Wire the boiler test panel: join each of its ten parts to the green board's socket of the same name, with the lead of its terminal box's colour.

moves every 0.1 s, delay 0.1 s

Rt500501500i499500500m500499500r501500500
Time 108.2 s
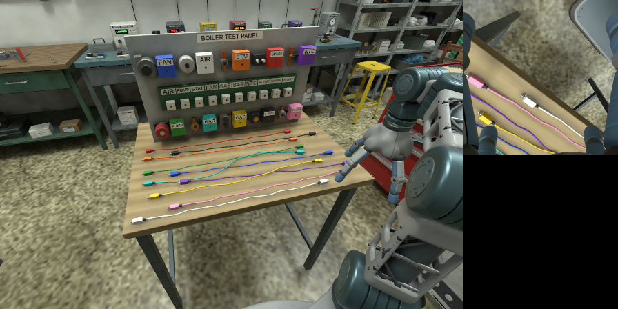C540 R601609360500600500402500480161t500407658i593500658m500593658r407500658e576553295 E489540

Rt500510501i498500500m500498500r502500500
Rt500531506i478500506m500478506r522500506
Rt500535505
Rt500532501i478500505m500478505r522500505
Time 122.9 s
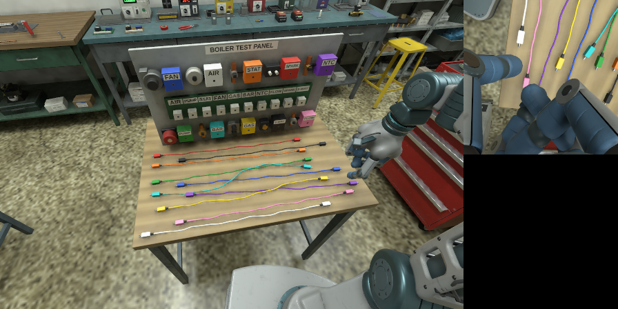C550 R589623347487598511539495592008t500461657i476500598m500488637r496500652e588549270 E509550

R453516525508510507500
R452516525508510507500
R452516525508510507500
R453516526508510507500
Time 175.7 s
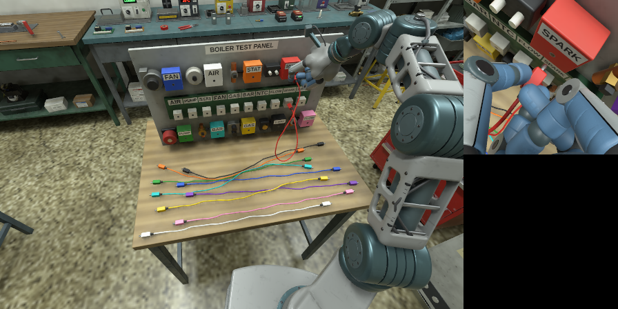C550 R560595416469577555595526518000t500474659i477500598m500486634r500500650e583556312 E509550

R498499509498498501500
R499501511498498500500
R499501509
R499500507
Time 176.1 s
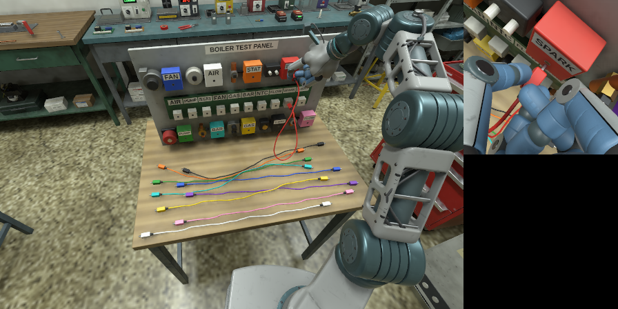C550 R559595419467578553594526520000t500474659i477500598m500486634r500500650e583559318 E509550

R499500506
R499501505
Rr503500498
hold
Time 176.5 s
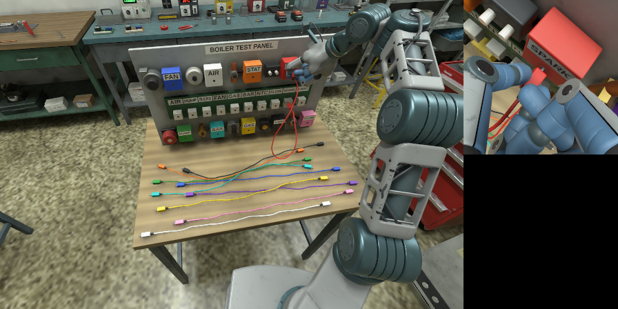C550 R559595421467578553594526520000t500474659i477500598m500485634r500500650e582560321 E509550

Rr503500498
R500501502r506500496
Rr508500495
Rr510500494
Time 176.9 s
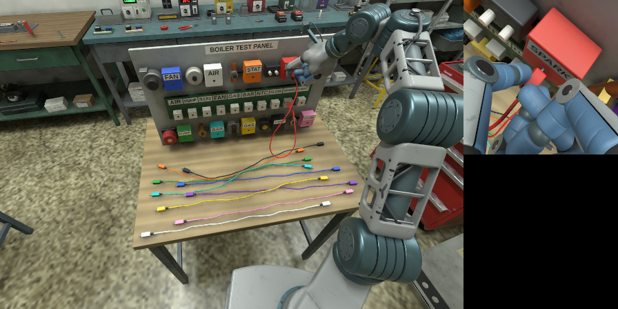C550 R559595421467578553594526521000t500474659i477500598m500485634r500500650e582560321 E509550

R500501504r512500492
R499502506r514500490
R499502507
R499502507
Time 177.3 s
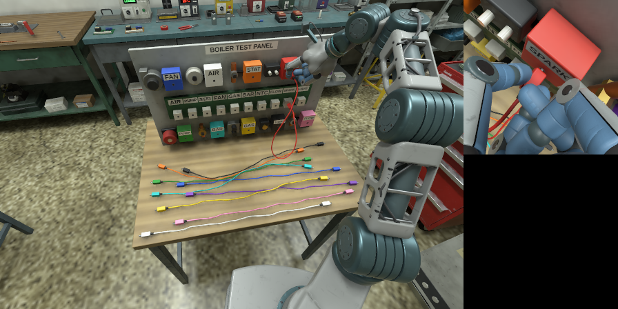C550 R559595422467578553594526521000t500474658i477500598m500485634r500500650e582561322 E509550

hold
R500502505
hold
R499502506
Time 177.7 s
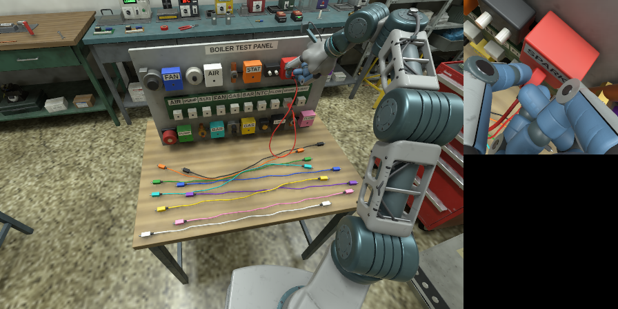C550 R558595423467578553594526521000t500474658i477500598m500485634r500500650e582561324 E509550

hold
hold
hold
R500501502
R500500498e503498492
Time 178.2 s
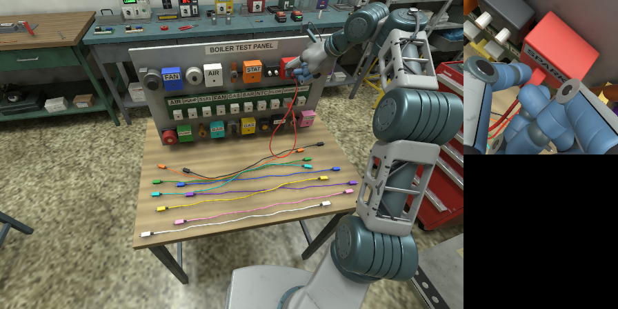C550 R558595423467578553594526521000t500474658i477500598m500485634r500500650e582561324 E509550

R500500497e502498492
Re501499496
R500500498
hold
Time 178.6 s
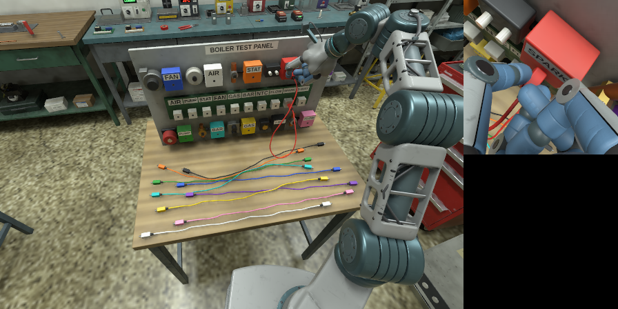C550 R559596422467578553594526520000t500474658i477500598m500485634r501500650e583561321 E509550

hold
Rt500488499r503500498
Rt500486497r504500496
Rt500488495r503500497
Rt500487499r503500498
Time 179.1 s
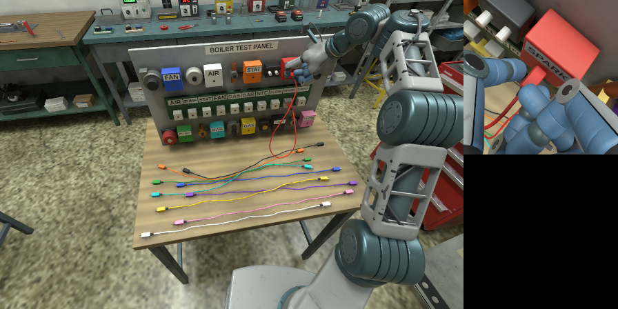C550 R559596421467578553594526520002t500464656i477500598m500485634r499500650e583561321 E509550

Rt500496502r503500498
Rt500500503
Rt500504502
hold
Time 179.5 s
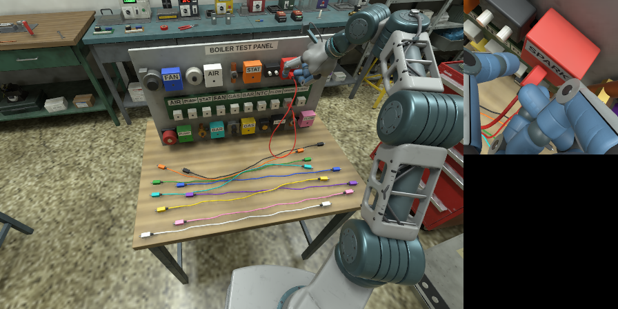C550 R559596421467578553594526520009t500458657i477500598m500485634r499500650e583561321 E509550

Rt500502500
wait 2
R503490494500501500500
R509480488500504500500
R518475480501510500500
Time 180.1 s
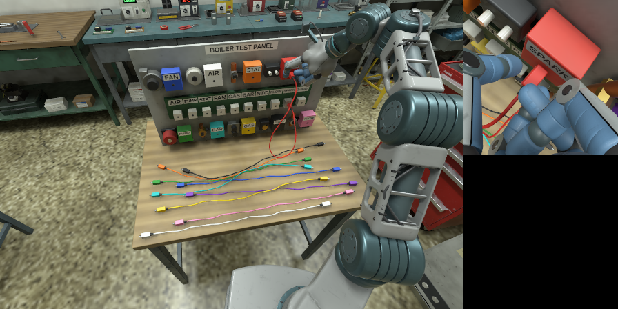C550 R559594420467578553594526520006t500461658i477500598m500485634r499500651e583561321 E509550

R527479475501516500500
R532488470500519500500
R533498468500519500500
R531510468500519500500
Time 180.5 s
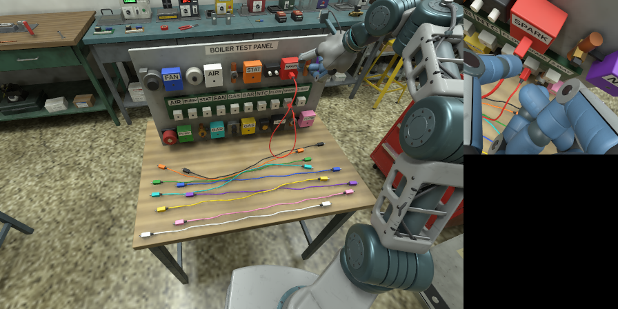C550 R569586411478577559596527501006t500461658i477500598m500486634r499500651e583554305 E509550

R529518467500519499500
R524525468500519499500
R519530469500520499500
R515533470500520499500
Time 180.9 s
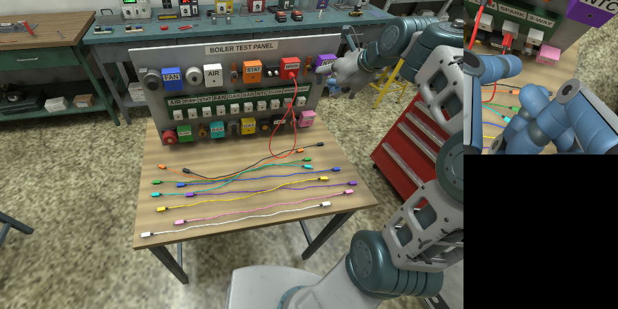C550 R582593398495577564593527475006t500461658i477500598m500486635r499500651e582549285 E509550

R512535471500520499500
R508538472499520499500
R506539474499519499500
R504540476500519499500
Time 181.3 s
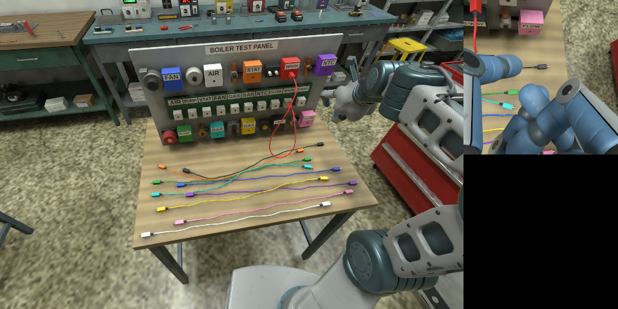C550 R588607385514576563582527450006t500461658i477500598m500486635r499500651e580549273 E509550

R503541477500520499500
R502542478499520499500
R501542480499519499500e497498520
R500543481500519500500e496497528
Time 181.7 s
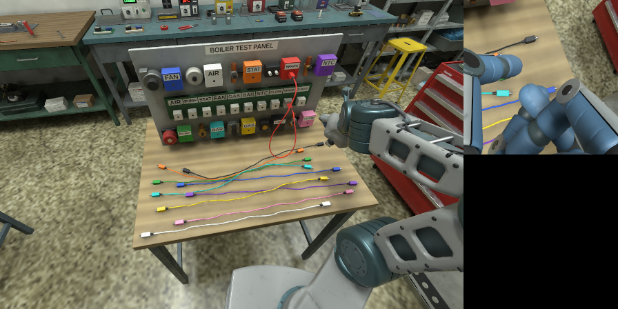C550 R590622376529576558568526431006t500461658i477500598m500486635r499500651e579550273 E509550

R501541482500519500500e490498533
R501531488500514499500e488499527
R500520493500509499500e490501519
R500514495499506500500
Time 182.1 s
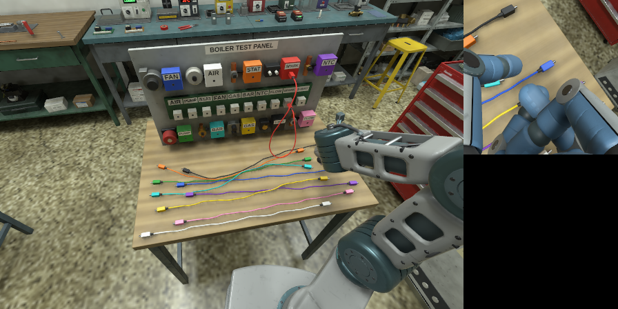C550 R591640368545576548546526415006t500461658i477500598m500486635r499500651e576549285 E509550

R500513496499506501500
R500513497500506500500
R501512497500506500500e497507510
R501514496500506500500
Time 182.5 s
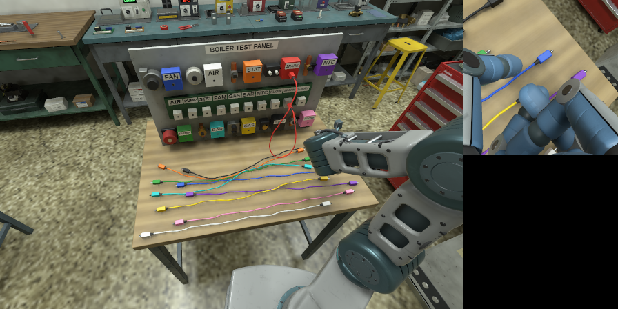C550 R591646366549576543538526411006t500461658i477500598m500486635r499500651e573549291 E509550

R501519494500508500500e492530496
R498523495500508500500e487535495
R497524495500509500500e486532497
R499524496500508500500e487530500
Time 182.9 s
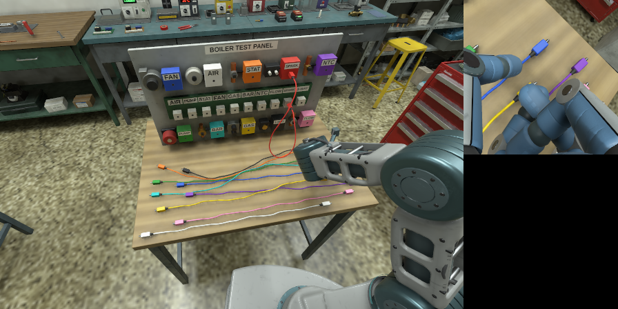C550 R591654364554575537528525407006t500461658i477500598m500486635r499500651e569560291 E509550

R499527497500507500500e487532500
R499523497500504500500e490526500
R499513499
R500504500501500501500
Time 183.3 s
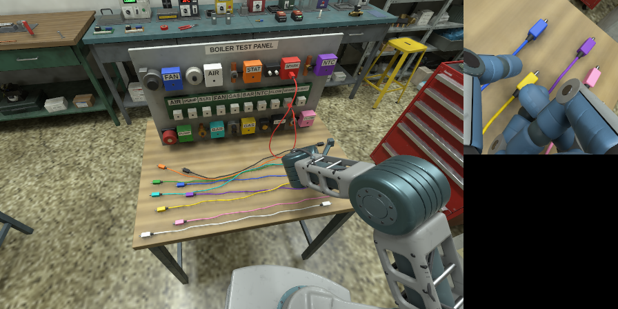C550 R591664363558575531518525405006t500461658i477500598m500486635r499500651e564572292 E509550

hold
hold
hold
hold
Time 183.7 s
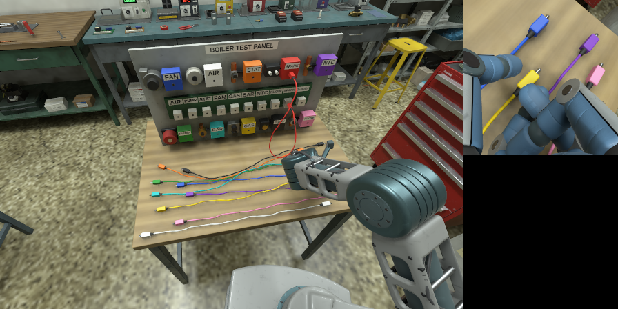C550 R591665362558576531518526405006t500461658i477500598m500486635r499500651e564573291 E509550

R500507501500502500500e497509503
R500514502499504500500e495517506
R500518501e494521505
R500517500500501500500e495518502
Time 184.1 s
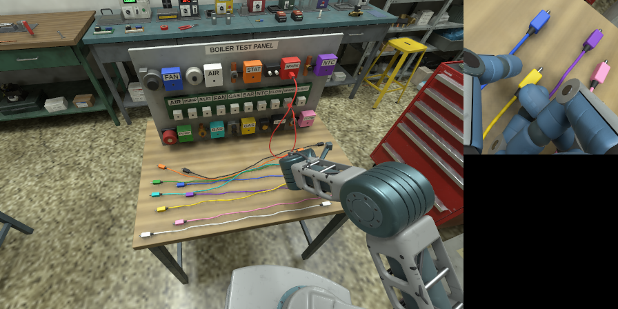C550 R591669363559576529515525404006t500461658i477500598m500486635r499500651e563576292 E509550

R500511500
hold
R500501500500500500500
hold
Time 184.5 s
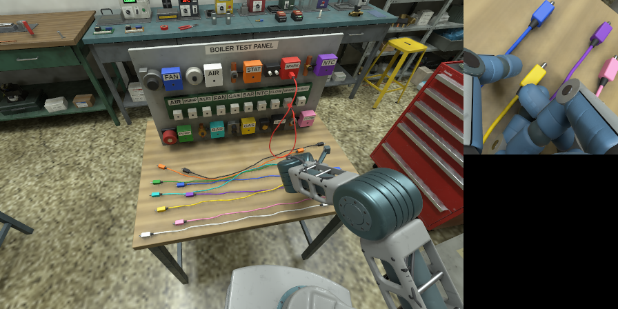C550 R591672363559576529514525404006t500461658i477500598m500486635r499500650e562581293 E509550

hold
hold
hold
hold
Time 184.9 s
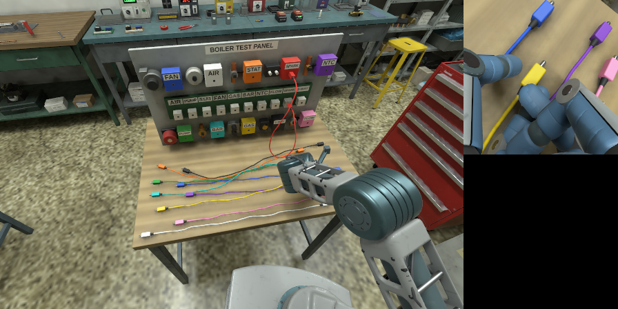C550 R591672363559575529514525404006t500461658i477500598m500486635r499500650e562581293 E509550

Rt500514500
Rt500513503
Rt500522496
Rt500528488
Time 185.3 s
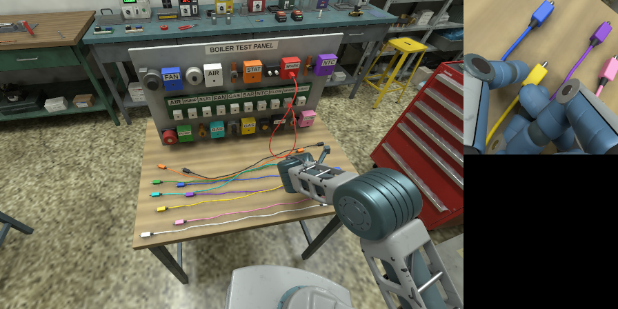C550 R591672363559575529514525404000t500471660i477500598m500486635r499500650e562581293 E509550

Rt500530484
Rr506500496
Rr508500494
Rr511500492
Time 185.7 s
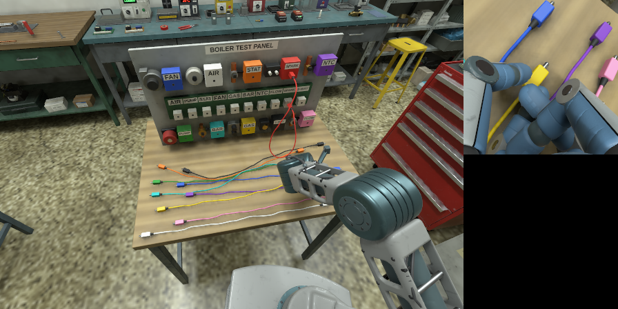C550 R591672363559575529514526404000t500474659i477500598m500486635r499500650e562581293 E509550

Rr514500490
Rr516500488
Rr516500487
hold
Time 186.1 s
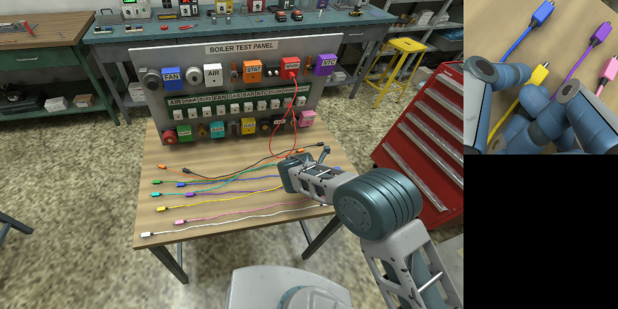C550 R591672363559575529514526404000t500474659i477500598m500485634r500500650e562581293 E509550

hold
R491493498500498500500
R481485496499495500500
R472480496500490500500
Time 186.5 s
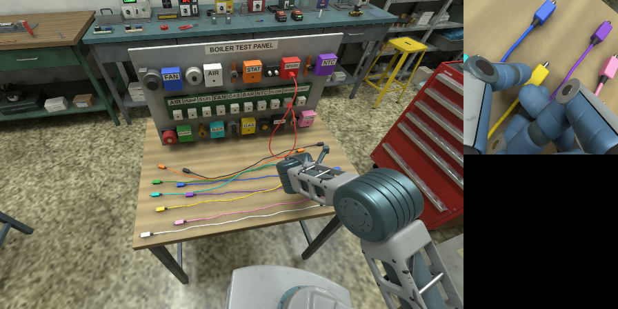C550 R588671362558575530516526405000t500474659i477500598m500485634r500500650e561580292 E509550

R469479499500484500500
R469478504500481500500
R470476508500481500500
R471476512500481500500e507478494
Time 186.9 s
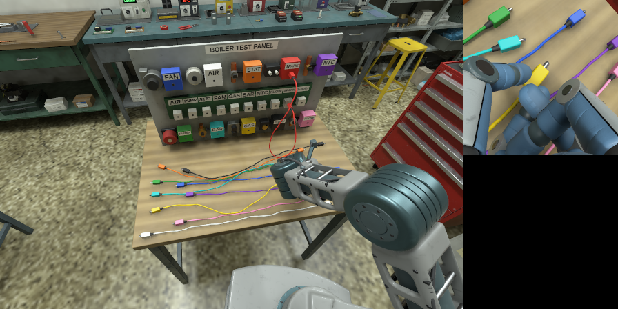C550 R575662363550575543538526411000t500474659i477500598m500485634r500500650e560571286 E509550

R473475515499480500500e510478498
R474475518499480501500e512480499
R475474518500481501500e512483499
R475474519500481501500e512486499
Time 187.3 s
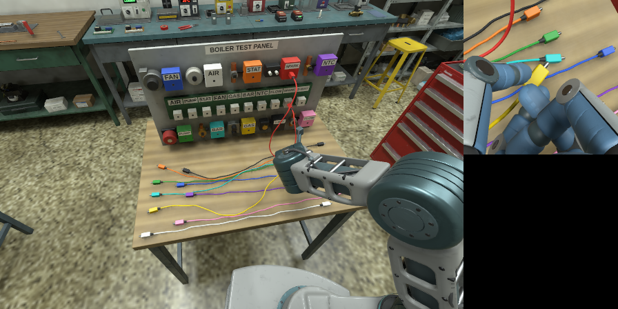C550 R563651370535576555561525425000t500474659i477500598m500485634r500500650e564562285 E509550

R475475520500480500500e511489499
R475475520500480500500
R475475521500480501500
R475476522500481501500
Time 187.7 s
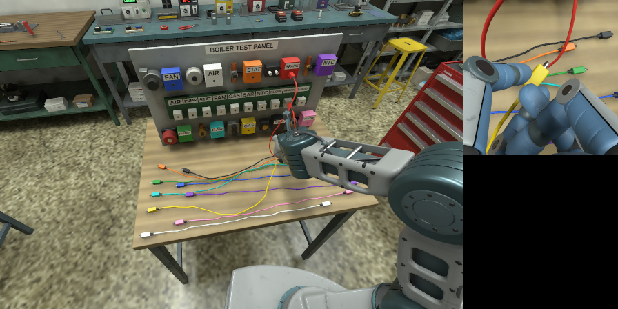C550 R553642377521576562578525443000t500474659i477500598m500485634r500500650e568557284 E509550

R475477522500481500500
R473477522500480500500
R472478522500480501500
R471481522500480501500
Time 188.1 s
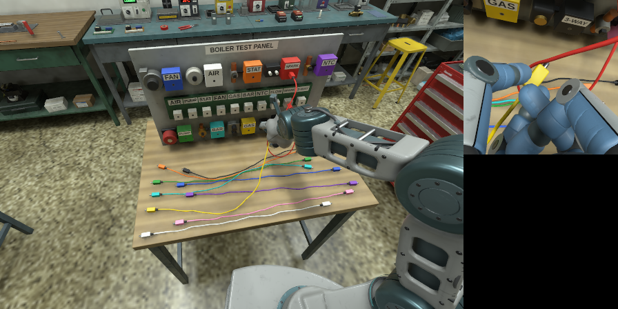C550 R540631388500576564592525470000t500474659i477500598m500485634r500500650e571556286 E509550

R470484523500480501500
R467488523500480500500
R466492522500481500500
R465499521500481501500
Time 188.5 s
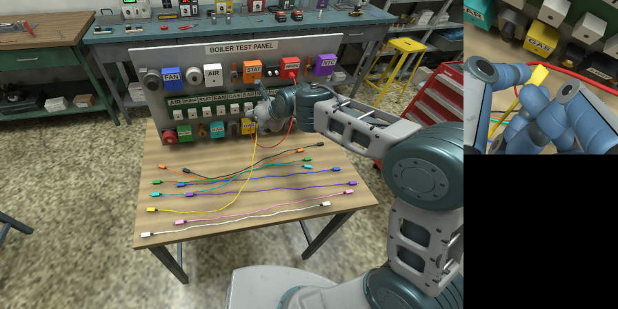C550 R526625397482577561597525498000t500474659i477500598m500485634r500500650e571557294 E509550

R466505521500481501500
R472512519500486501500
R478514516500493501500e490516521
R487510509501497501500e494512511
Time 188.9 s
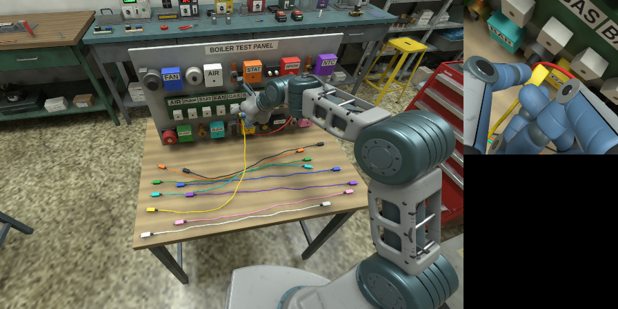C550 R513627405468577555595526519000t500474659i477500598m500485634r500500650e567561306 E509550

Re498504504
hold
hold
hold
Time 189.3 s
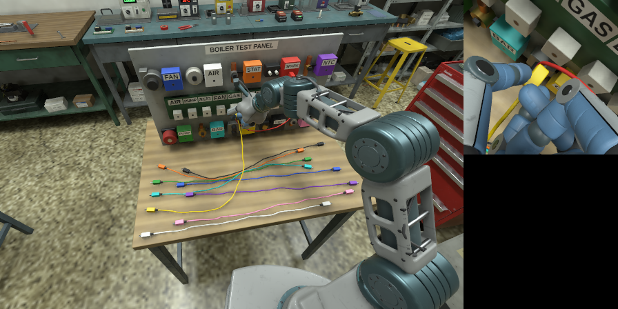C550 R511629407467576555594526521000t500474659i477500598m500485634r500500650e566564309 E509550

R500500504499500500500
R499500509
R499500510
R499500508
R500500506
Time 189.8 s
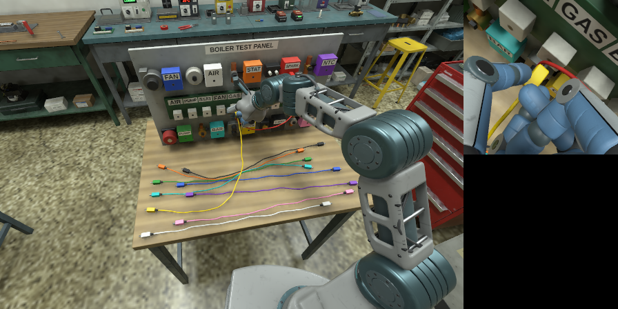C550 R511629409467577554594526521000t500474659i477500598m500485634r500500650e565565311 E509550

R500500506
R500500506
hold
R500500503500501500500
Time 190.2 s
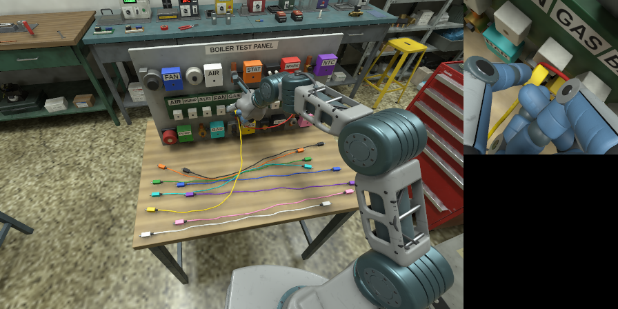C550 R510629411466577554594526521000t500474659i477500598m500485634r500500650e565565313 E509550

hold
hold
R501501506
R501501508
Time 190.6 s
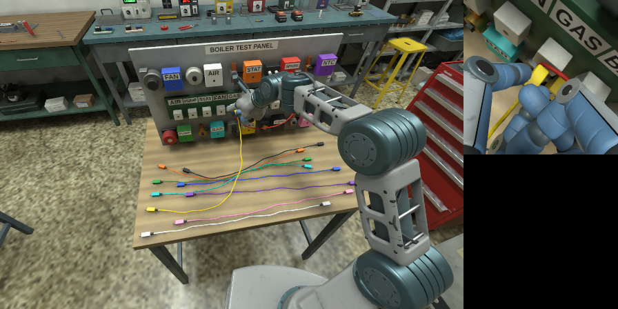C550 R510629411467577554594526521000t500474659i477500598m500485634r500500650e565565313 E509550

R501501508
R501501508
R501501508
R501501509
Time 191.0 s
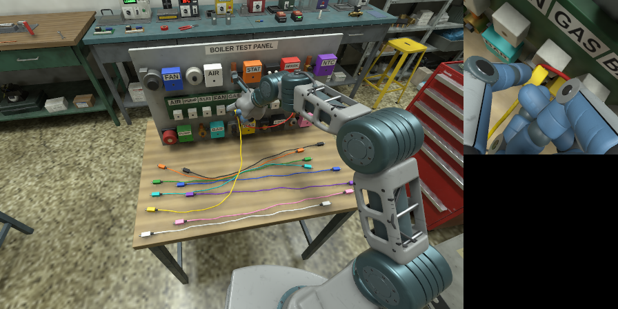C550 R510629412466577554594526522000t500474658i477500598m500485634r500500649e564566315 E509550

hold
R501501509
R502501510
hold
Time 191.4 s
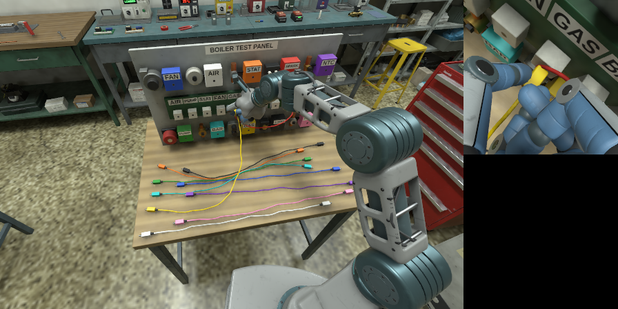C550 R510629413466577553594526522000t500474658i477500598m500485634r500500649e564566315 E509550

hold
hold
R502502510
hold
hold
R502502511
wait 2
R502502505
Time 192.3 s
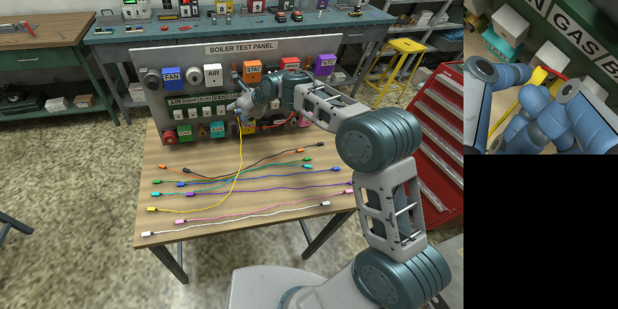C550 R510629413466578553594526523000t500474658i477500598m500485633r500500649e564566316 E509550

R502501500
R502501495
R502500490
R503502481500504500500r501500499
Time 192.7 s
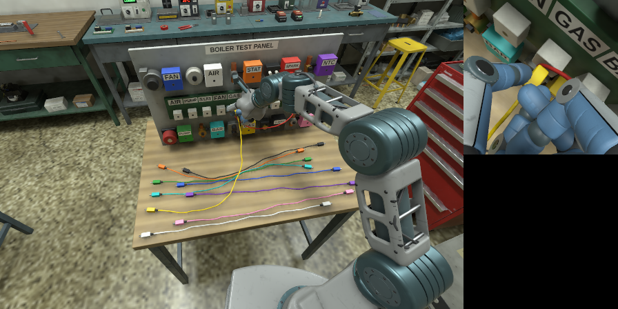C550 R510629411466577554594526522000t500474658i477500598m500485633r501500649e565565313 E509550

R505502472500507500500r501500500
R504502469500511500500
R504504469499515499500r503500499
R503506469499517499500r505500498
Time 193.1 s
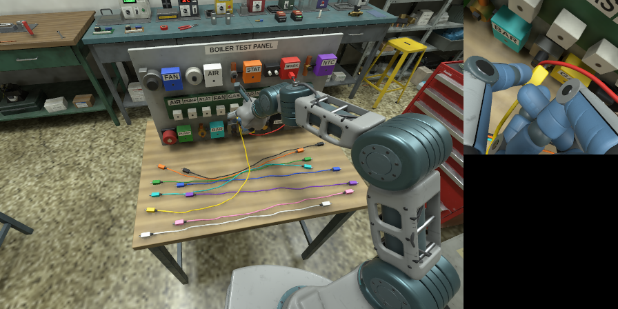C550 R512630400473577558596526510000t500474658i477500598m500484633r501500649e566561304 E509550

R503506470500518500500r506500497
R503505475500516500500r507500496
R502504482500512499500r508500494
R500502491
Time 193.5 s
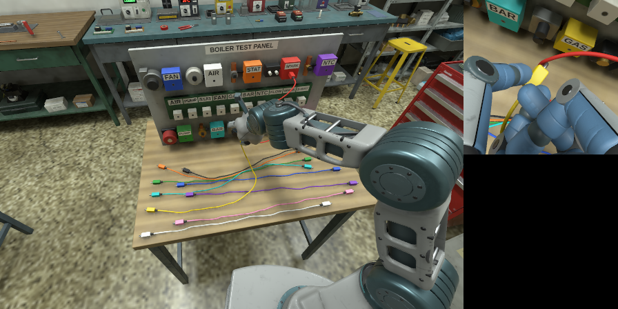C550 R514632389487577563596527487000t500474658i477500598m500485633r501500650e563558295 E509550

hold
R500500500499501500500
hold
hold
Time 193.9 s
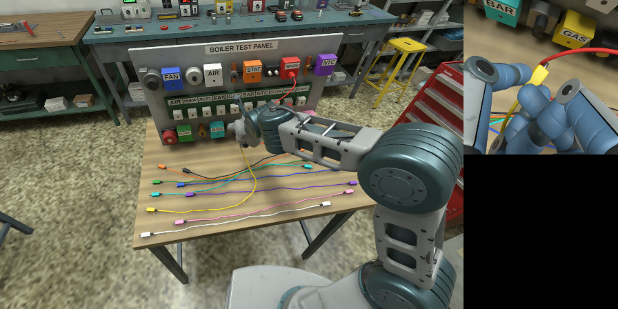C550 R514633387490577563595526484000t500474658i477500598m500484633r501500649e562558294 E509550

R504502495498501501500
R508505490495501502500
R512508483491502504500
R515511478488504505500
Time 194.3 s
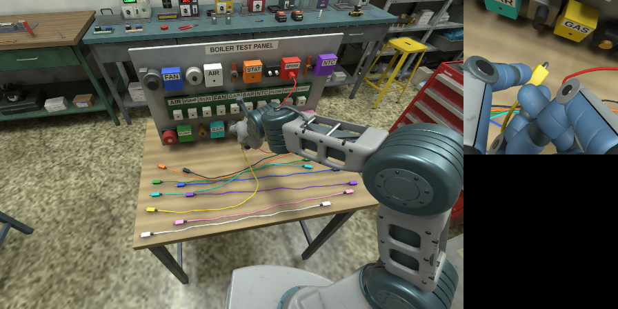C550 R516634384489580559594527481000t500474658i477500598m500484633r501500649e563558293 E509550

R517511475487504506500
R517511475487504506500
R514509480489503506500
R510507487492502504500
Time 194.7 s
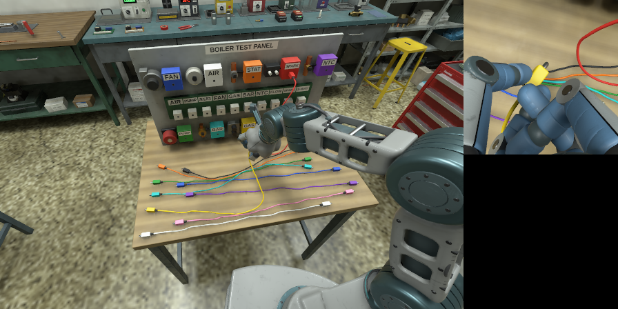C550 R523639374485588545591530470000t500474658i477500598m500484633r501500649e569556289 E509550

R505504494496501502500
hold
R500500499
hold
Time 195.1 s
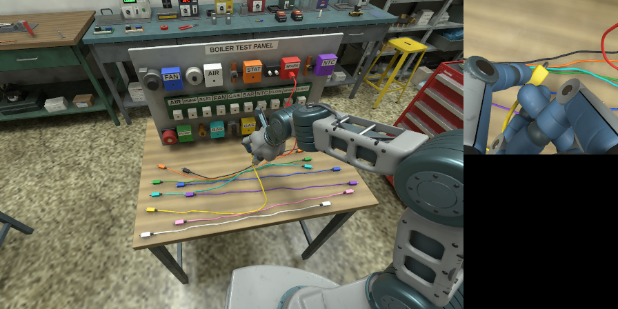C550 R525641371483590540589531468000t500474658i477500598m500484633r501500649e572555288 E509550

hold
hold
hold
hold
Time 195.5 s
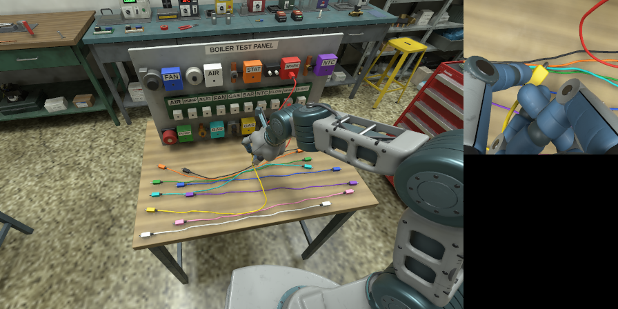C550 R525640371483590540589531468000t500474658i477500598m500484633r501500649e572555288 E509550

hold
hold
hold
hold
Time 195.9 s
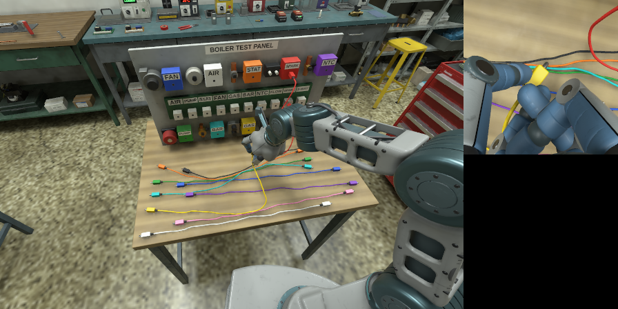C550 R525640371483590540589531468000t500474658i477500598m500484633r501500649e572555288 E509550

hold
hold
hold
hold
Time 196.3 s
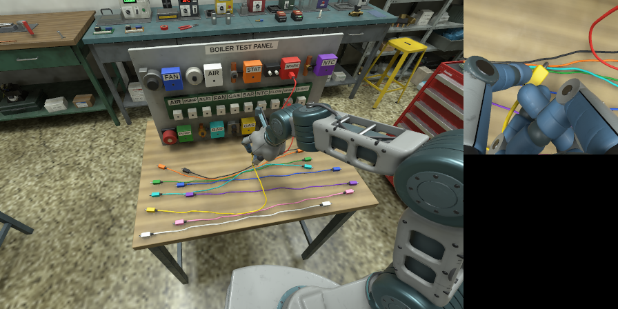C550 R525640371483590540589531468000t500474658i477500598m500484633r501500649e572555288 E509550

hold
hold
hold
hold
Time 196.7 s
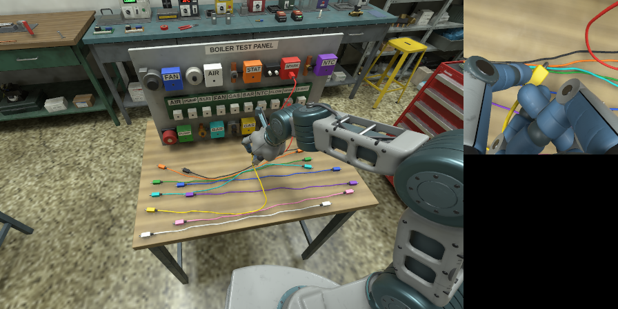C550 R525640371483590540589531468000t500474658i477500598m500484633r501500649e572555288 E509550

hold
hold
hold
R506492498501498500500
R511483499502496499500
